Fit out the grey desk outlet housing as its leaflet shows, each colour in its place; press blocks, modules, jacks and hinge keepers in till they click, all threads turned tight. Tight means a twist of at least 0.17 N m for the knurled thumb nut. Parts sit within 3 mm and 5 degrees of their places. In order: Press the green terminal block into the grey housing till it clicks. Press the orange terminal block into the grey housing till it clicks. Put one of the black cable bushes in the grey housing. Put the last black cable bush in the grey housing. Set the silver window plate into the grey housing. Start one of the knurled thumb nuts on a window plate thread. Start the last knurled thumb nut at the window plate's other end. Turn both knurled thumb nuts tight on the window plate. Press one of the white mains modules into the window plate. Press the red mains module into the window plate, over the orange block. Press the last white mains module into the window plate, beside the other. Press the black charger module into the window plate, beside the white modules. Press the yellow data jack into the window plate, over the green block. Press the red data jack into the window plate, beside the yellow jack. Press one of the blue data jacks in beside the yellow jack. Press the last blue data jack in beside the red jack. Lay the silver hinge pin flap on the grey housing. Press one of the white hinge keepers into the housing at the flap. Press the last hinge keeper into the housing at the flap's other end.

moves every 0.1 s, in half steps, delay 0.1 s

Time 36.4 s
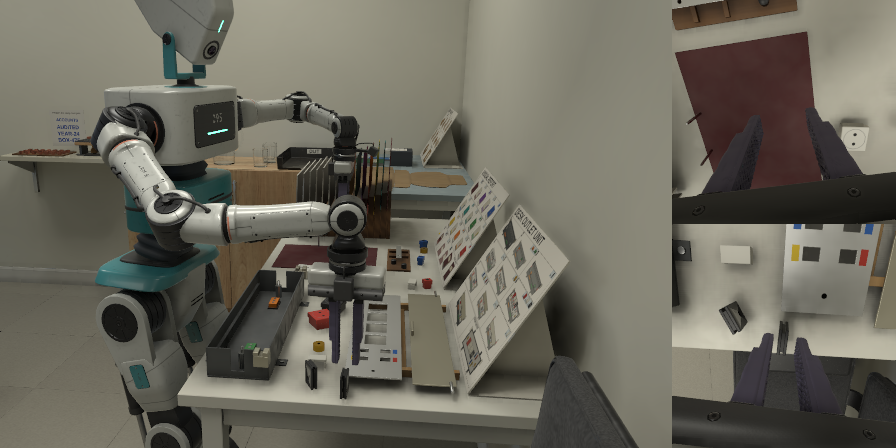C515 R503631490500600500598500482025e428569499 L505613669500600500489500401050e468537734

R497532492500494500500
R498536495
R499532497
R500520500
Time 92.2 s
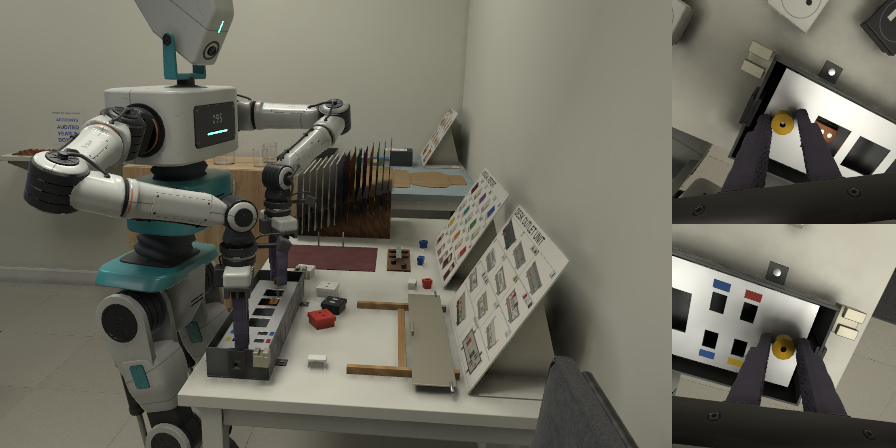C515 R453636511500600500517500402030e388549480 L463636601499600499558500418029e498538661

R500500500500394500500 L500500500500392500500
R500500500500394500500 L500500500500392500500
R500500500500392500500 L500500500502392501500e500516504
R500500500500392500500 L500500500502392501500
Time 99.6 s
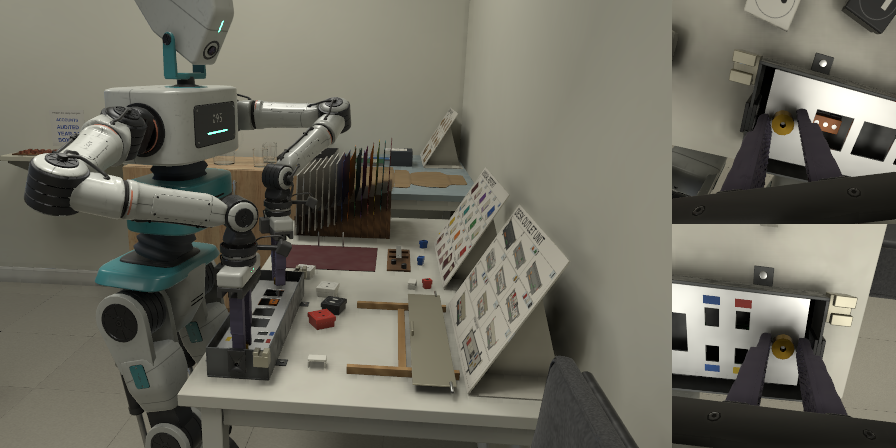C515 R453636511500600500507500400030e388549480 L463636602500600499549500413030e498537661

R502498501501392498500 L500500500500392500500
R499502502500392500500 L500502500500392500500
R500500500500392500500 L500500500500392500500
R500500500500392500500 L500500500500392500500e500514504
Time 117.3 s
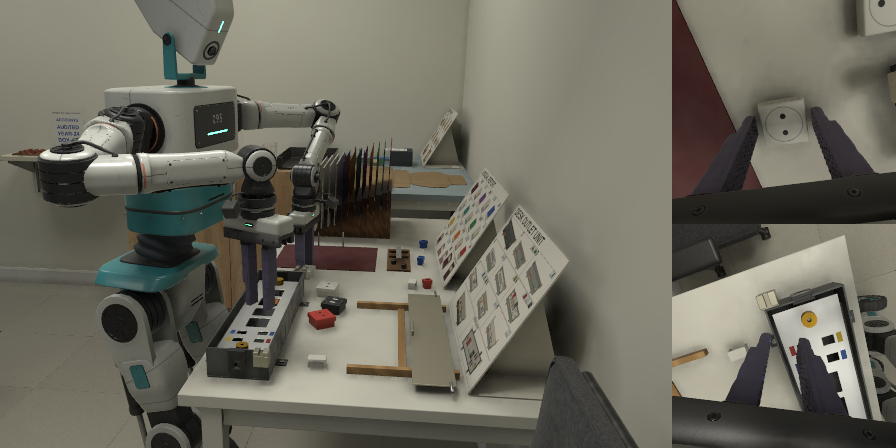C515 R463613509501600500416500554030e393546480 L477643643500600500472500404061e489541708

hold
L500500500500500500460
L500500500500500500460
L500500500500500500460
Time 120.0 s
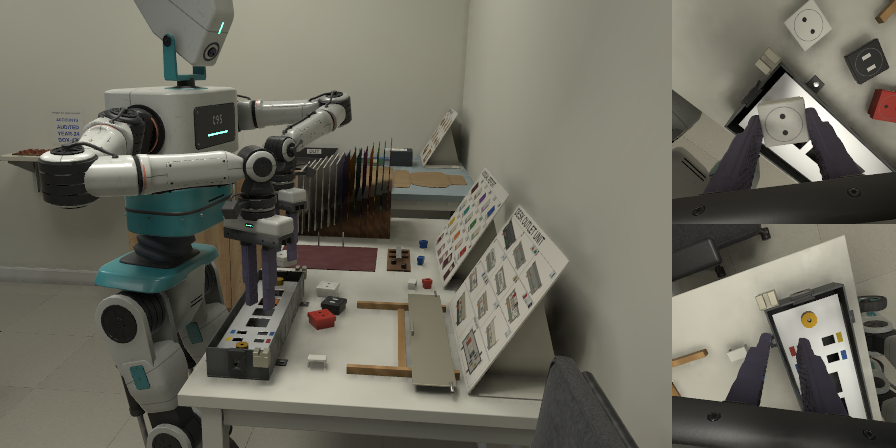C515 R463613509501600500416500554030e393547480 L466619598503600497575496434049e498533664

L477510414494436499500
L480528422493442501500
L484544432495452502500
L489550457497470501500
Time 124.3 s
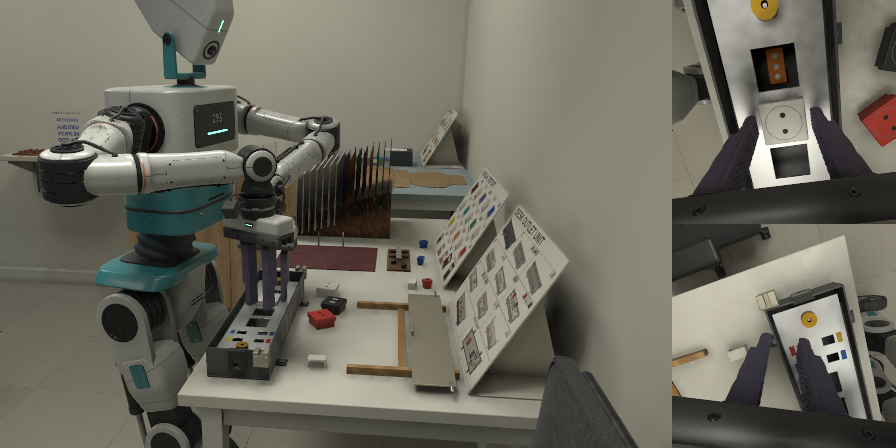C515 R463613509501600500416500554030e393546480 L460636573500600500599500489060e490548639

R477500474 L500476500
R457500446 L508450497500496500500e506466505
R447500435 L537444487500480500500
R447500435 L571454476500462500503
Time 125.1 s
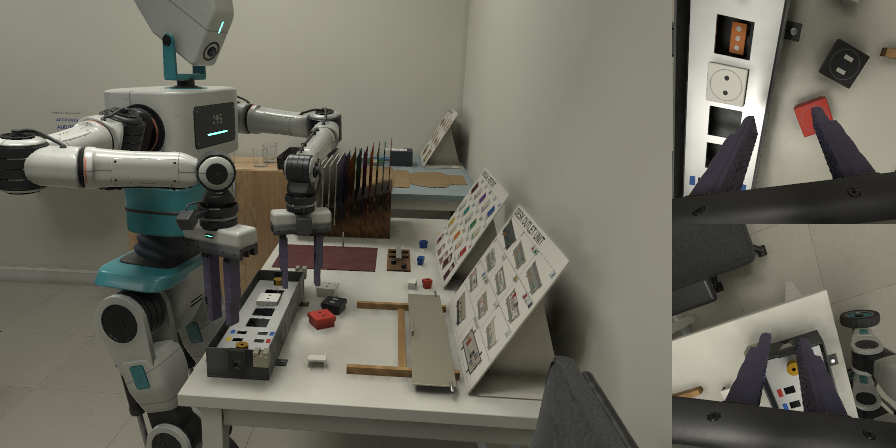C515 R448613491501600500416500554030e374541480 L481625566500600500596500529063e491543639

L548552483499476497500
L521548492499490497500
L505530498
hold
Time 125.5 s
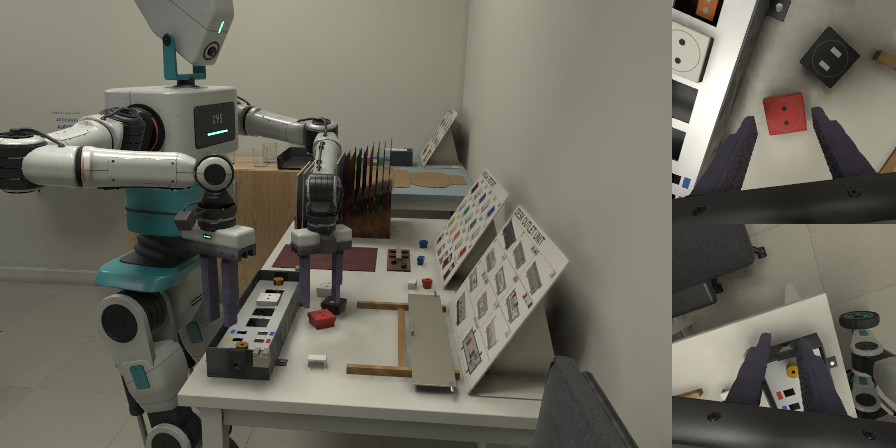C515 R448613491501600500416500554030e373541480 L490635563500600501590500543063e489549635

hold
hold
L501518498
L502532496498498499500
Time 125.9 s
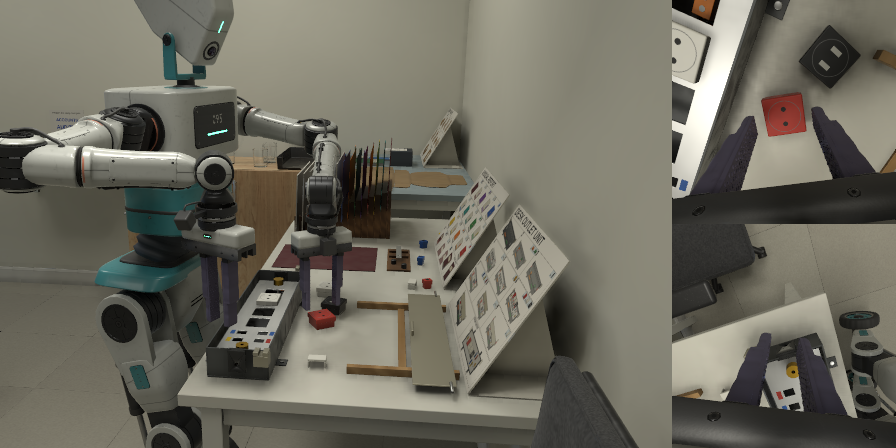C515 R448613491501600500416500554030e373541480 L491636563500600500590500543063e489549636

L501534498
L500526500500500500500
L500514500
L500506500
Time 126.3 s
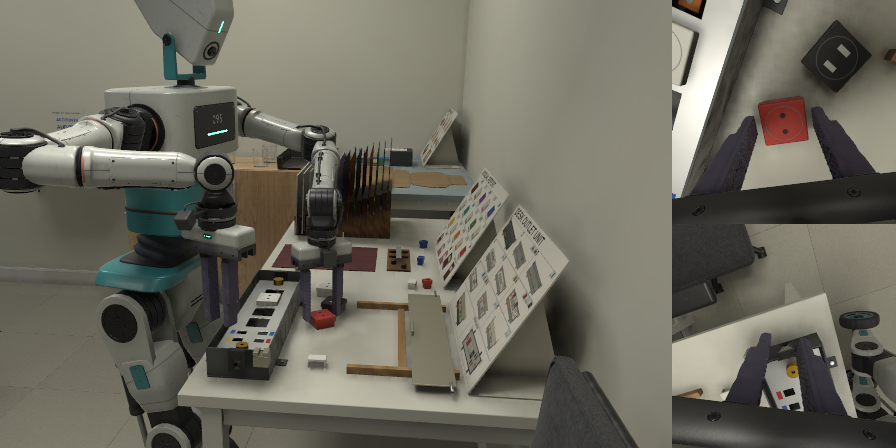C515 R448613491501600500416500554030e373541480 L491643563500600500590500544063e487553635

hold
hold
L500500500500500500460
L500500500500500500460
L500500500500500500460
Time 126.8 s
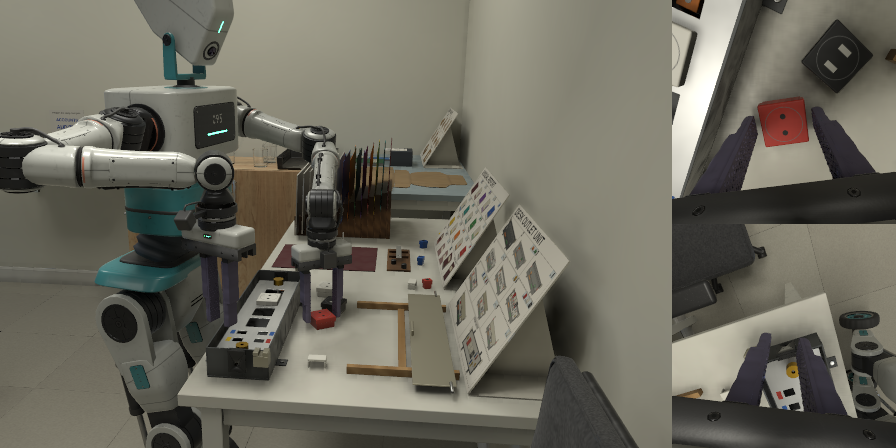C515 R448613491501600500416500554030e373541480 L491643563500600500590500544063e487554635

L500500500500500500460
L500500500500500500490
L500500500500500500490
L500500500500500500490
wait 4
L500468500
L500434500e511458505
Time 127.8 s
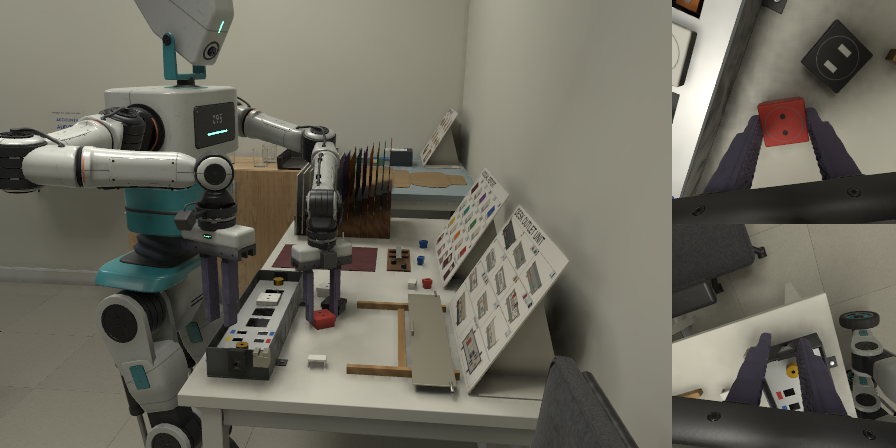C515 R448613491501600500416500554030e373541480 L491643563500600500590500544049e487554635

L496414503500502500500e514446509
L488412512500508500500e516448519
L466428528498518499500e520456532
L447450546498528499500e522462546
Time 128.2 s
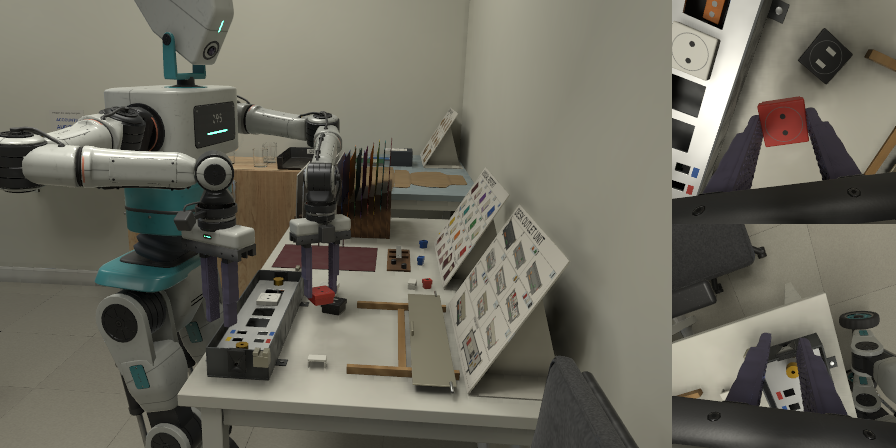C515 R448613491501600500416500554030e373541480 L489624564501600499592500540049e492541640

L433474557499536497500
R500500500 L429490559499540497500
L428506563499540497500
L431514560499538497500
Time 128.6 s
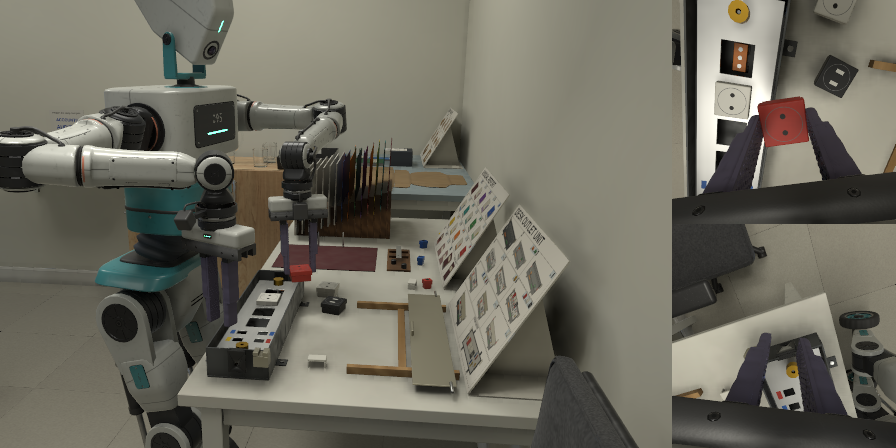C515 R448613491501600500416500554030e373540480 L474619577503600496599497513049e495537650

L440530551501532498500
L452546539501524498500
L472550522500514500500
L489542510500506500500e499514497
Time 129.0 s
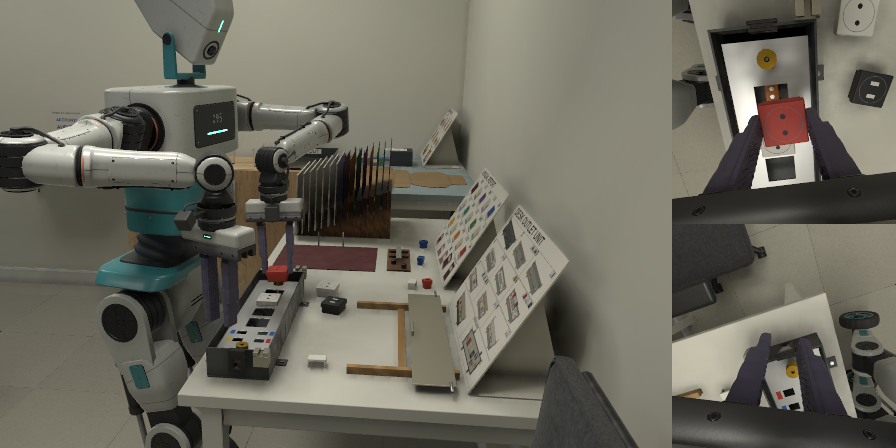C515 R448613491501600500416500554030e373540480 L463625586505600495600495493049e496540653

L496522503e498506495
L498506499
hold
hold
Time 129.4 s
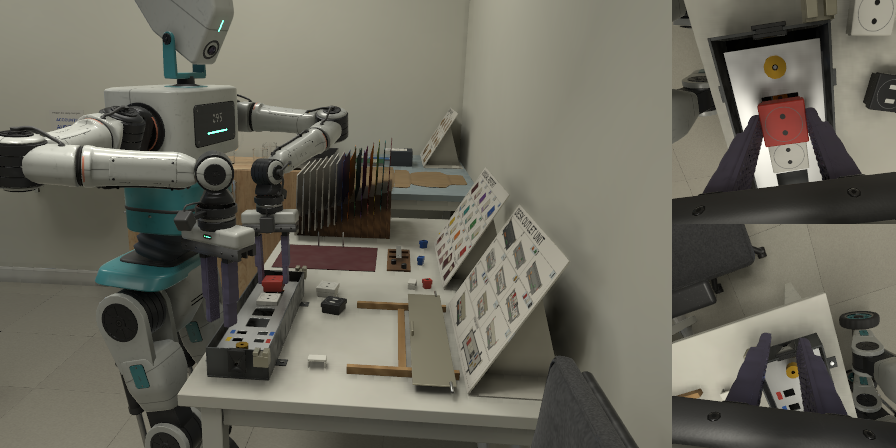C515 R448613491501600500416500554030e373540480 L461631587504600495599495490049e496542652

L500506500499502502500
L500510500
L502512501
L500510500
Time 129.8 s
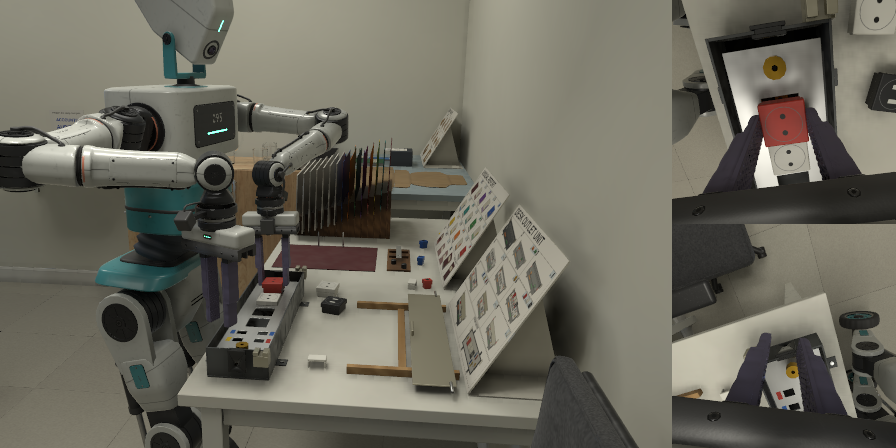C515 R448613491501600500416500554030e373540480 L461632587504600494599496489049e496543653

L496506505
L491504509
L495506506505500504500
L497506505510500507500
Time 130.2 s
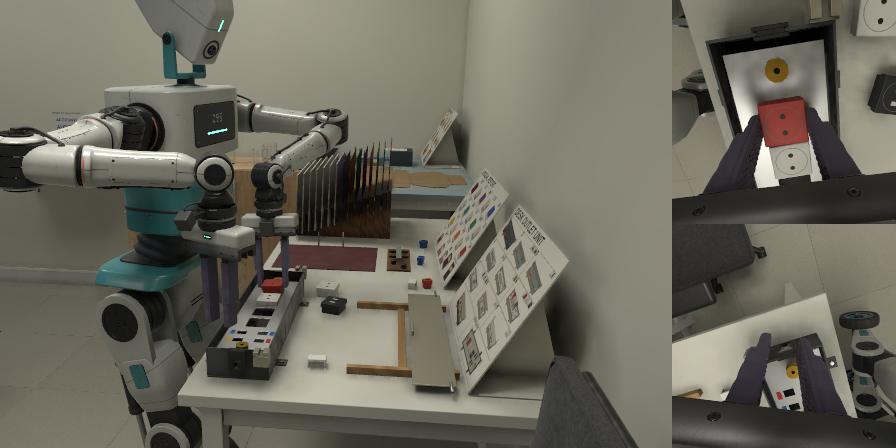C515 R448613491501600500416500554030e373540480 L461634588504600494599495489049e496544653

L499508502508500506500
L501506498505500503500
L501502498504500502500
hold
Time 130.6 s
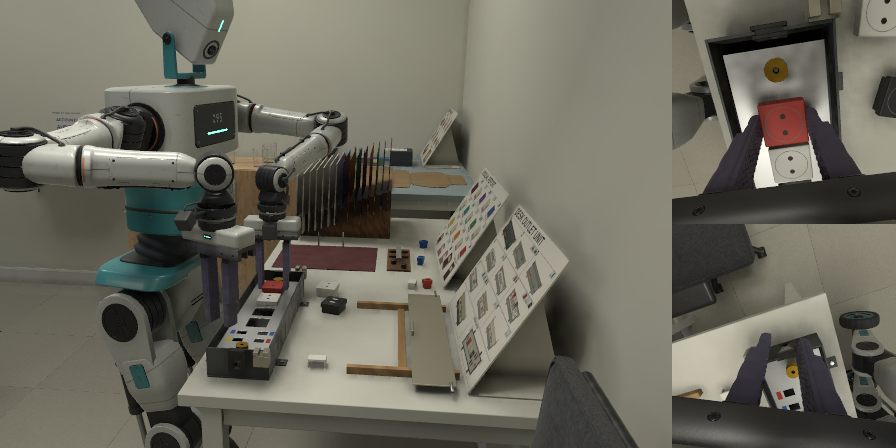C515 R448613491501600500416500554030e373540480 L461635588500600499599500489049e495545651

hold
L502514501
L502528501
L500528500
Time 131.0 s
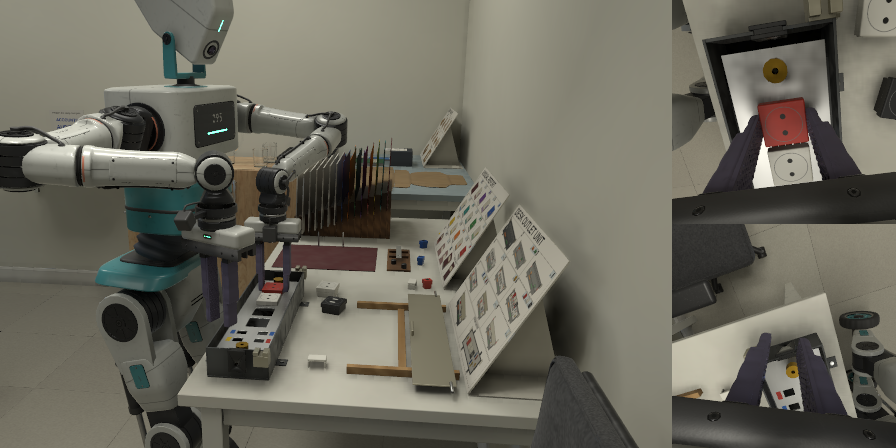C515 R448613491501600500416500554030e373540480 L461637588500600499599500489049e495546651

L500528500
L500530500
hold
hold
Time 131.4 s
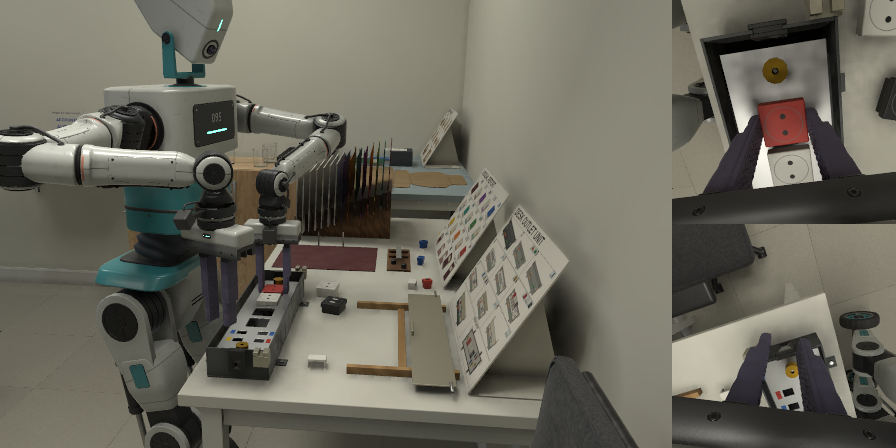C515 R448613491501600500416501554030e373540480 L461637588500600500599500489049e495547651

hold
L500512500
L500498500
L500494500
hold
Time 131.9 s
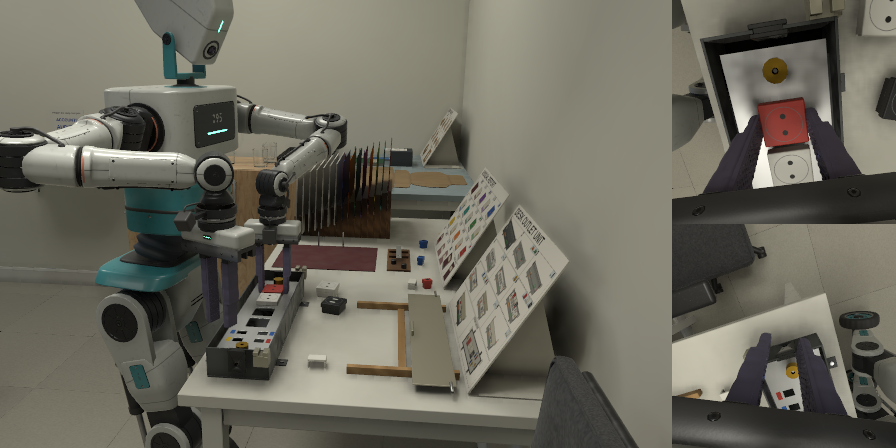C515 R448613491501600500416500554030e373540480 L461637588500600500599500489049e495547651

hold
hold
L500494500500500500511
hold
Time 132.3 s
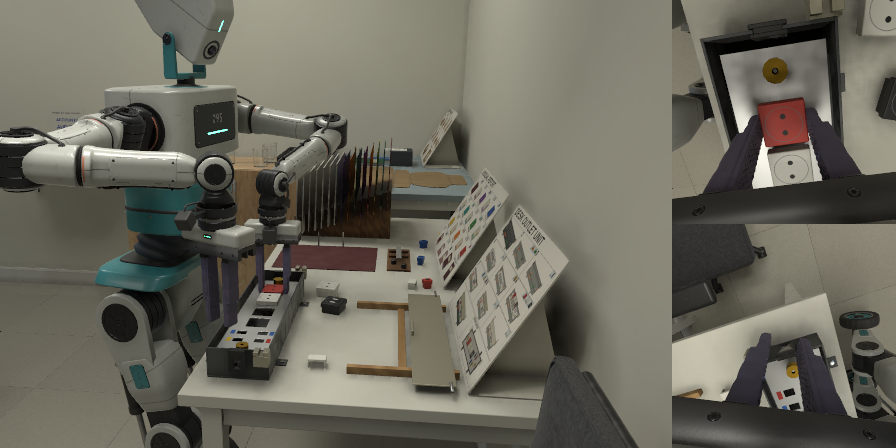C515 R448613491501600500416500554030e373540480 L461637588500600500599500489049e495547651

hold
hold
hold
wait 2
L500476500e501480498
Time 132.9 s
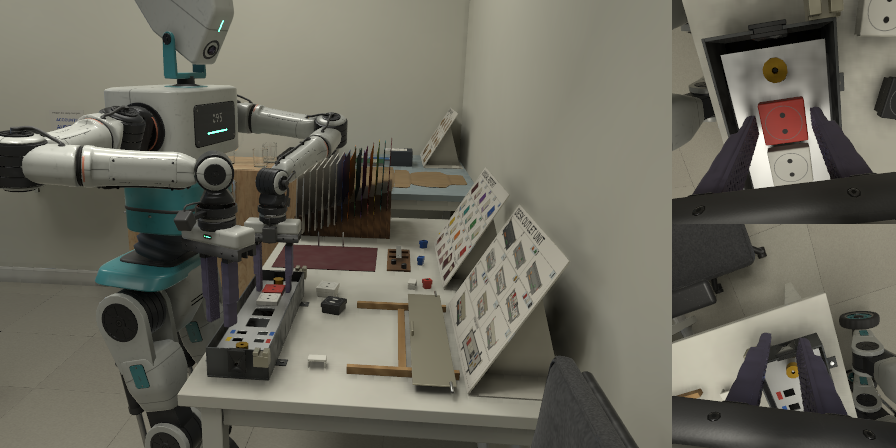C515 R448613491501600500416500554030e373540480 L461636588500600499599500489060e495546651

L499446502
L498420508
R502500505500494500532 L495406515
R514502536500470500500 L487402532
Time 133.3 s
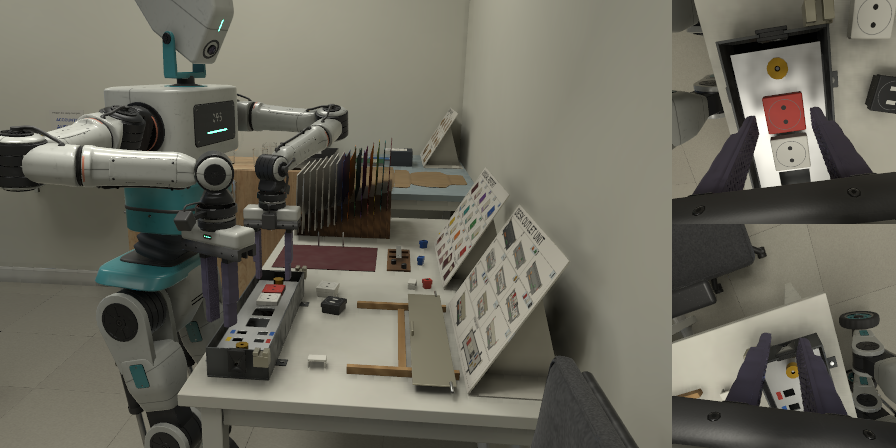C515 R448613491501600500416500554030e373540480 L461626588500600499599500489060e496539653

R527506568500444500500 L482406547e503442539
R535508588497426501500 L480414561e503444550
R538508596498418499500 L478420569e501450558
R538510600500416500500 L482424574
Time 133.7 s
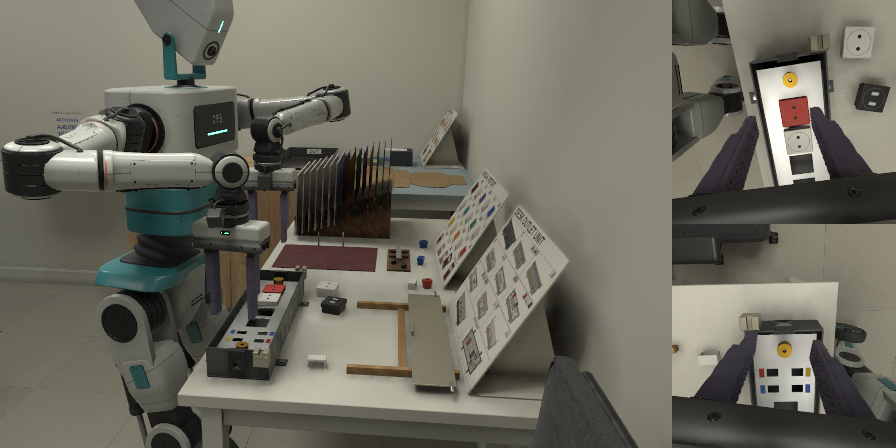C515 R454614506500600500401500511062e386545479 L457603600500600499599499489060e497524665

R538512600500416500500 L491426580
R540510601500416500500 L504430584
R540510601500416500500e596518522 L518436584
R538510600500416500500 L533446584
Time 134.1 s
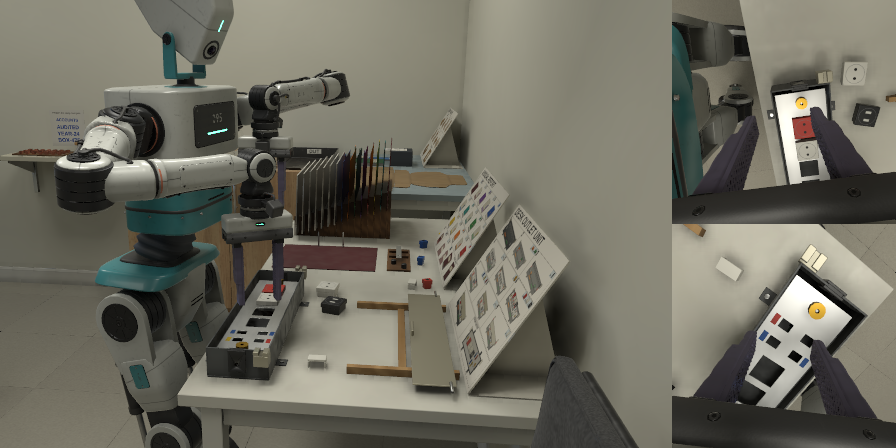C515 R463617529500600500414500449062e407550483 L456587617501600498599499489060e494518685

R539508599500416500500 L548454585
R539508599502416501500 L561466580
R541508600503416499500 L572480577
R539510599501416498500 L582498570e458530588
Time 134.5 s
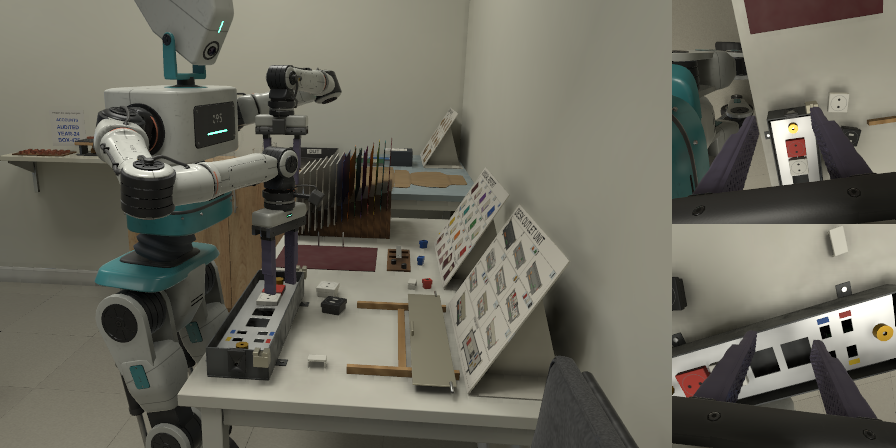C515 R470618548500600499455499410062e423553490 L466578633500600498599500489060e489520704

R539510599501416498500 L587514564e460530570
R539510599501416498500 L590528558e466536557
R540510601501416498500 L589540554e470534543
R540510601500416500500 L589548549
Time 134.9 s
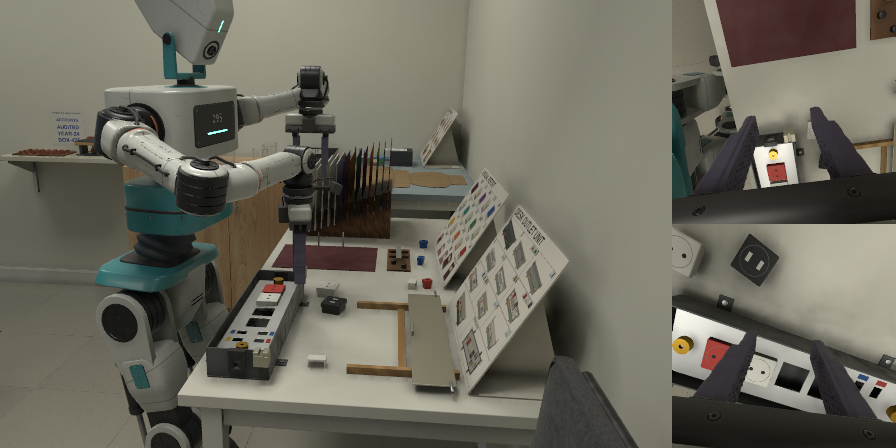C515 R479621570500600500519500402062e442555505 L484580647499600499599500489060e480527721

R538508600500416500500 L588552547
R539510599503416499500 L588556544
R538518596503418499500 L585560541
R534534587501426498500 L584564538
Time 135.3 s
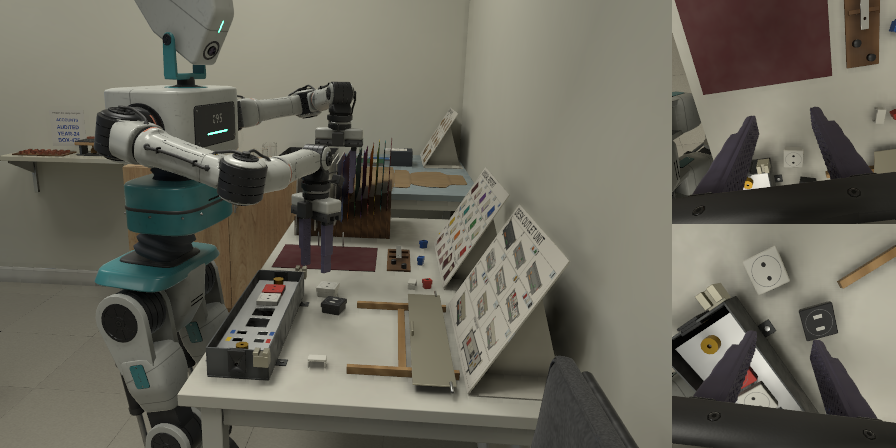C515 R487623592500600500574500433062e455555525 L503590657499600499599501489060e476533727

R529548574501438498500 L585566536
R519552544501460498500 L581566534
R509548518501482498500 L576564532
R505530504 L561554525
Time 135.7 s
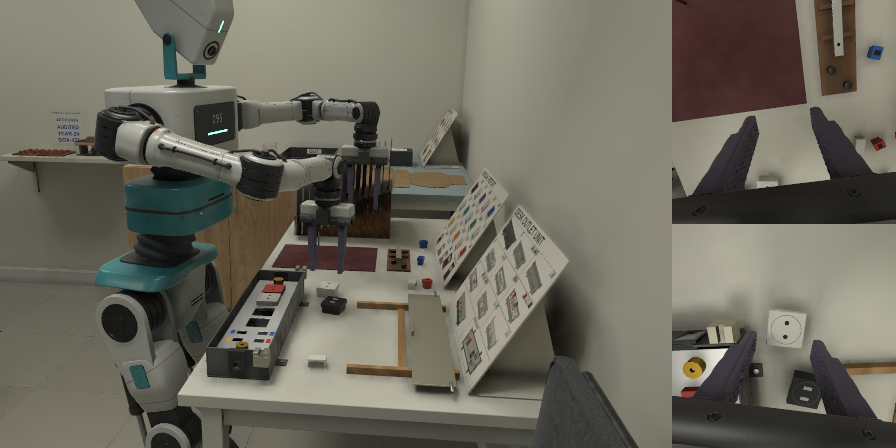C515 R494633608500600499597500474062e460559542 L522606666499600499599501489060e478539725

R501510503503500499500 L547542518e510508489
L528526511e509498491
Le504496497
hold
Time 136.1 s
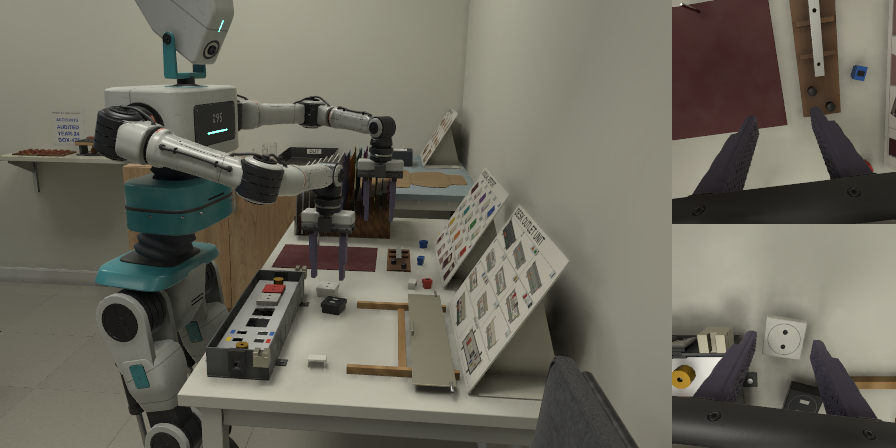C515 R494636609500600500597500475062e460559542 L531613669499600499599501489060e479540723

hold
R501516498
R501532498500502500500
R500532500
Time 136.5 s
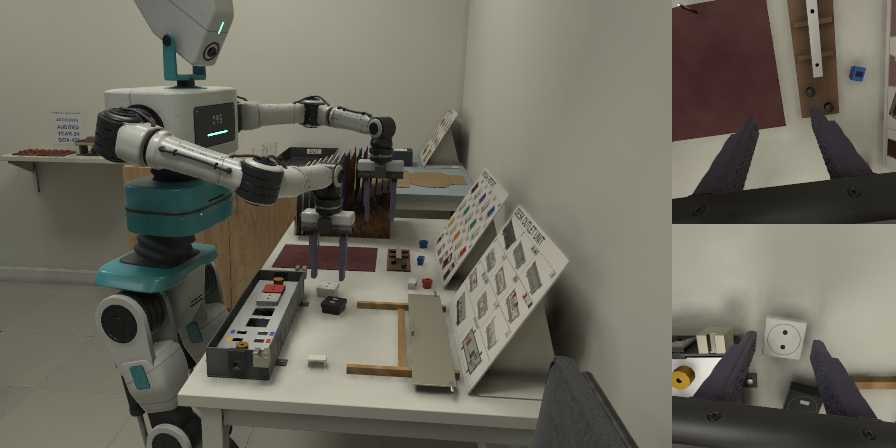C515 R494637609500600500597500475062e459560542 L531613669500600500599500489060e479540723

R499524502
R500516500
hold
R500502500
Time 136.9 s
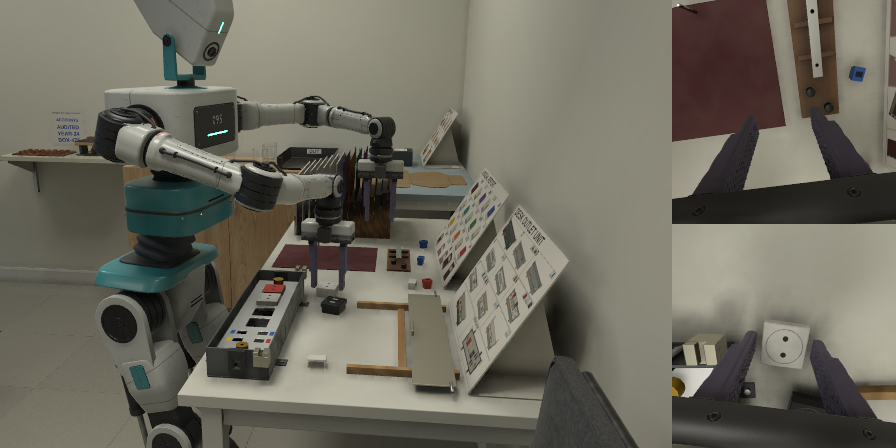C515 R494643609500600500597500474062e459563543 L531613669500600500599500489060e479540723

R500500500500500500460
R500500500500500500460
R500500500500500500460
R500500500500500500460
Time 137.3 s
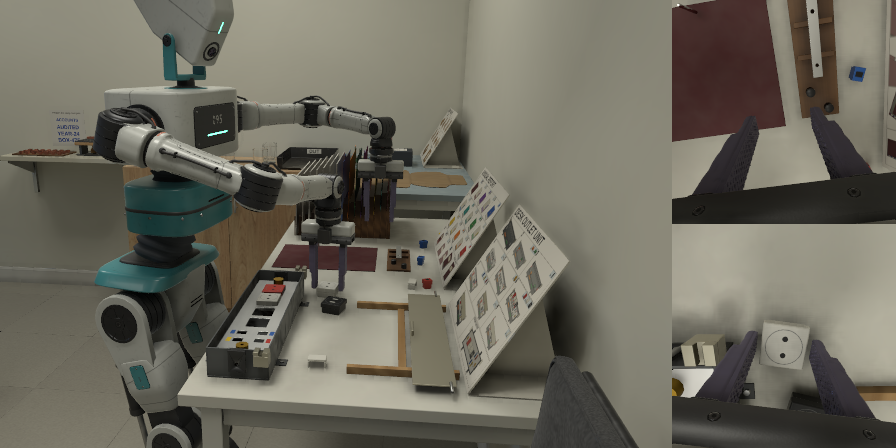C515 R494643609500600500597500474050e459563543 L531613669500600500599500489060e479540723

R500500500500500500490
R500500500500500500490
R500500500500500500490
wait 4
R500462500
R498424499
R493404488
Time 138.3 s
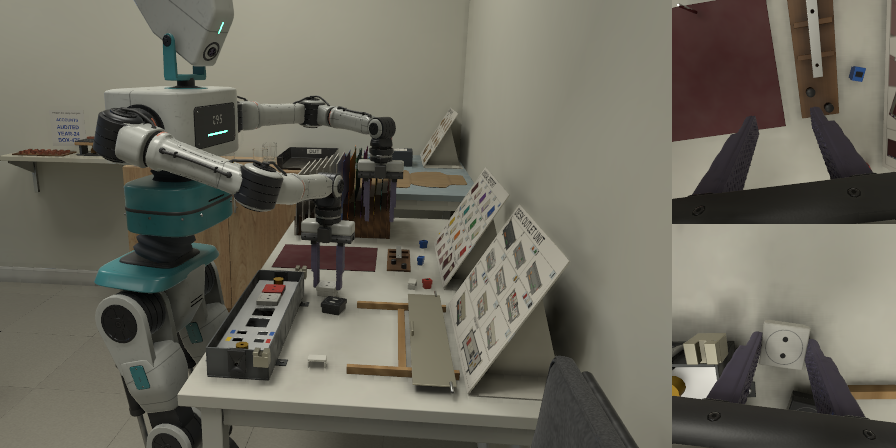C515 R494640609500600500597500474049e459562542 L531613669500600500599500489060e479540723

R480408473497498501500
R463432447497496501500
R448460424498494499500
R438482412498492499500
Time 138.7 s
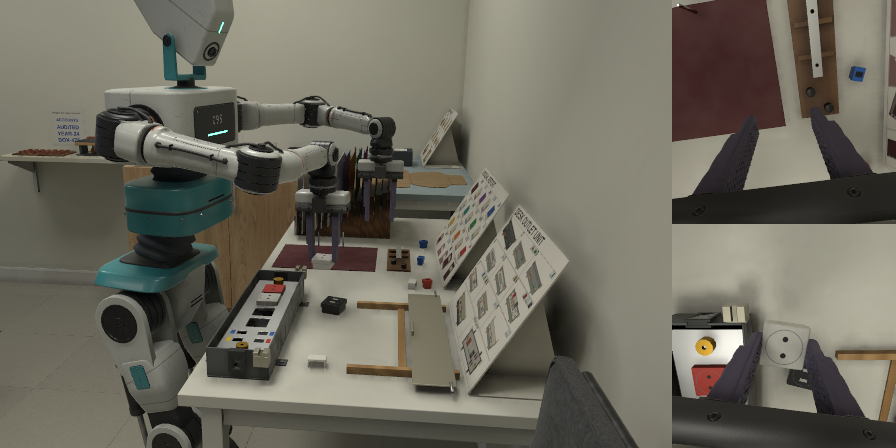C515 R490621603501600500597499476049e459552534 L531613669500600499599500489060e479540723

R437496410496492500500
R435502409495492502500
R435502409496492500500
R435504409497492501500
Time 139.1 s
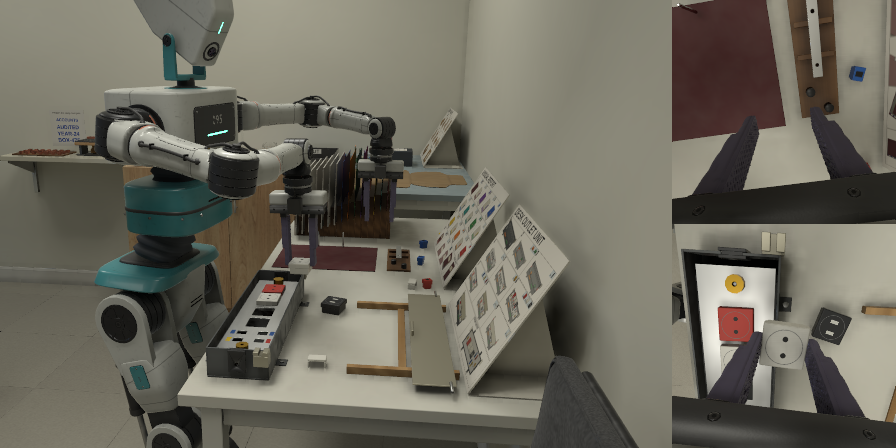C515 R476619583503600498598496482049e450550513 L531613669500600499599500489060e479540723

R436510412497492501500
R441528420496494500500
R451544432496494500500
R470550457
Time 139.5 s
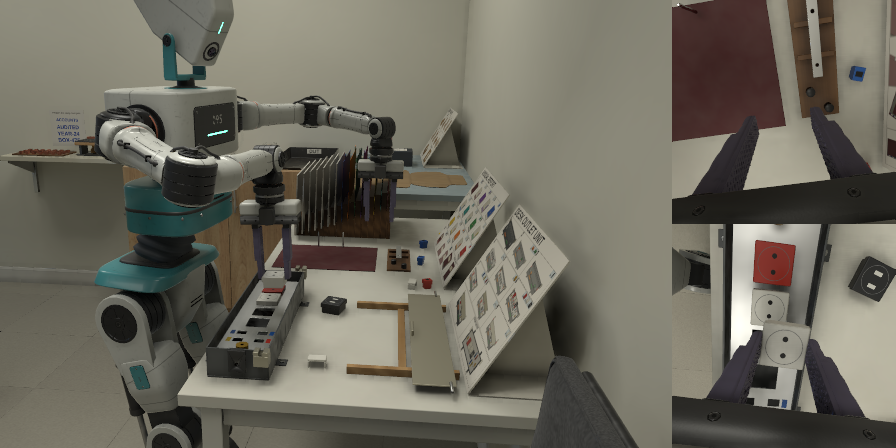C515 R462621564505600496599495487049e434550496 L531613669500600499599500489060e479540723

R487546481499498502500
R496528494
hold
hold
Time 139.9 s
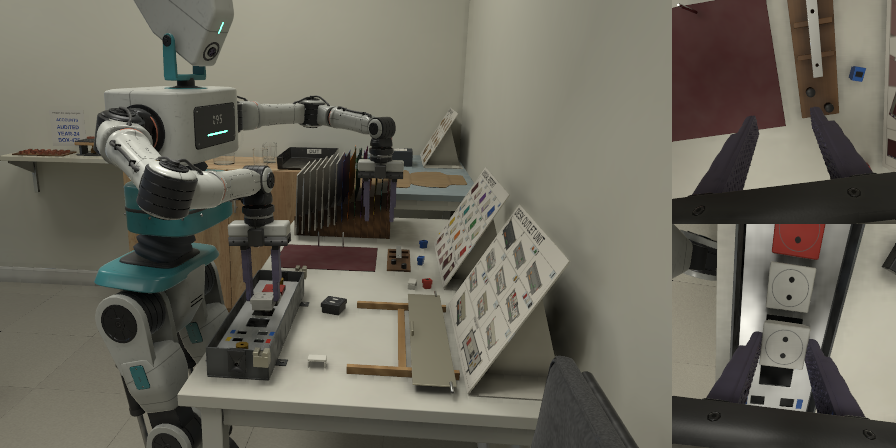C515 R458630558504600495599496490049e427554492 L531613669500600500599500489060e479540723

hold
R500506500
R500512500
R500514500
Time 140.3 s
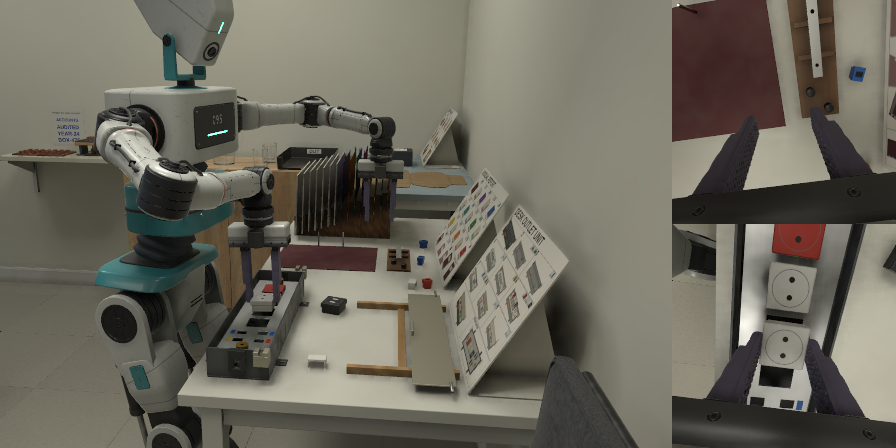C515 R458631558504600495599496489049e427554492 L531613669500600500599500489060e479540723

R500512500
R497506505
R493502510502500501500
R494504508505500503500
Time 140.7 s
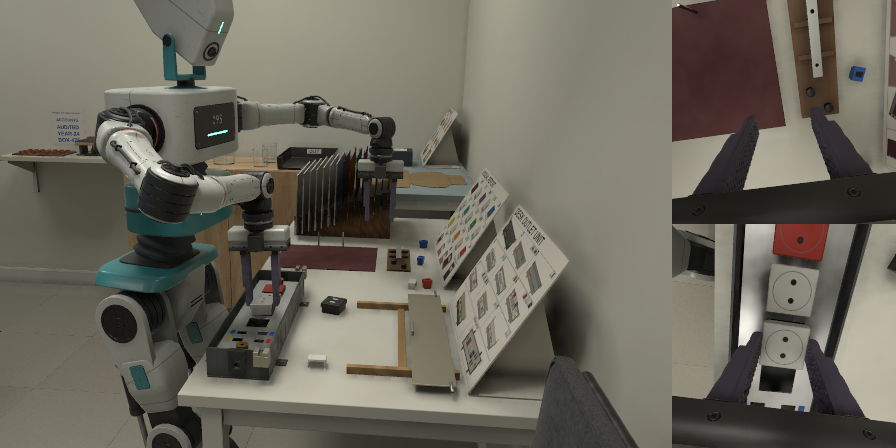C515 R458633559504600495599495490049e427556493 L531613669500600500599500489060e479540723

R496506503508500506500
R498508499508500506500
R501506498506500505500e492492494
R501502498
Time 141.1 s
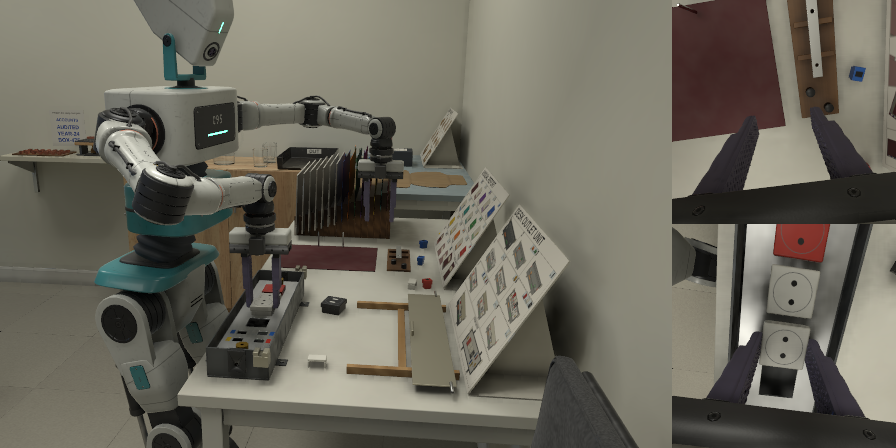C515 R458634559501600500599499489049e425556492 L531613669500600500599500489060e479540723

hold
hold
hold
R500514500
R500528500
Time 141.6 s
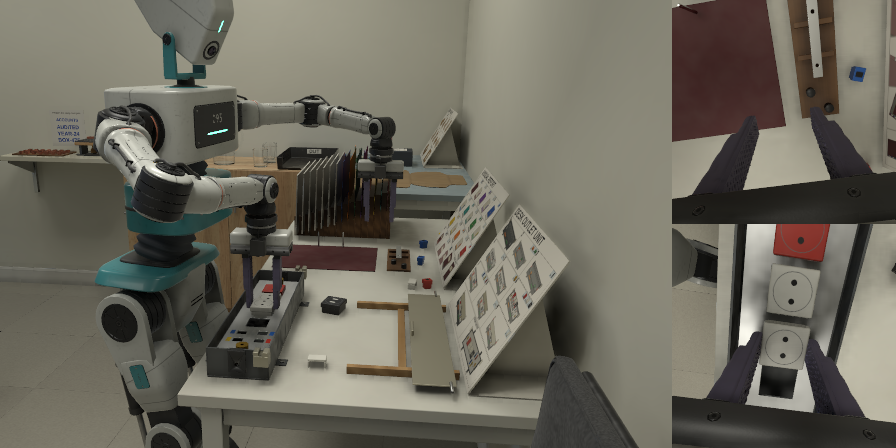C515 R458635559500600500599500490049e425555492 L531613669500600500599500489060e479539723

R500528500
R498528499
R498528499
hold
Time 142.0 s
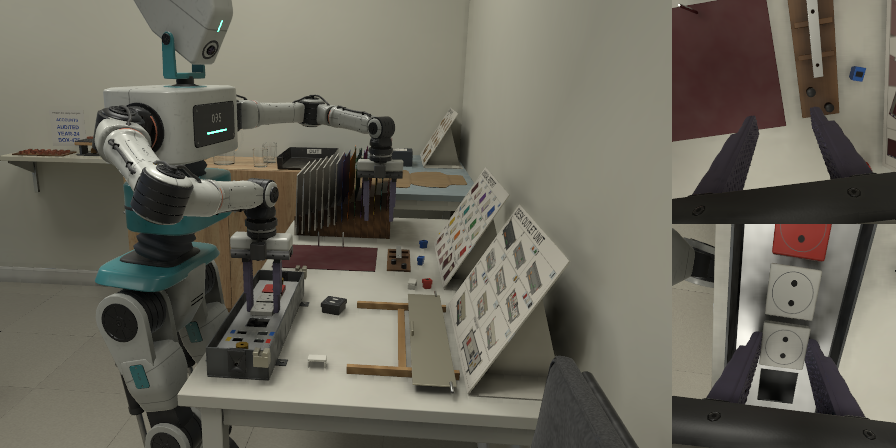C515 R458637559500600500599500490049e425556492 L531613669500600499599500489060e479539723

hold
hold
R499512497
R498496499
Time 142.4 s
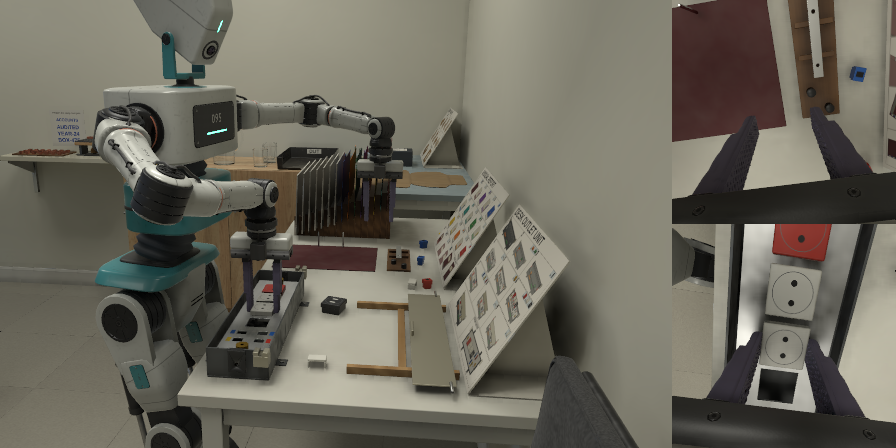C515 R458637559500600500599500490049e425556492 L531613669500600500599500489060e479539723

R498494499
hold
hold
hold
